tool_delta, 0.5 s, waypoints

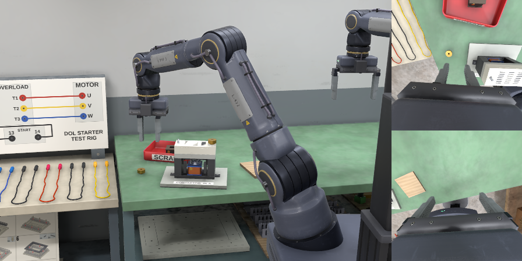R 487 339 1524, 0 100 0, 100 0 3, 110. L -137 456 1459, 0 100 0, 99 0 -12, 38. Base. Camera 577, 0 29 96, 100 0 0

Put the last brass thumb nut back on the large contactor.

R500500500 L502468577500501427500
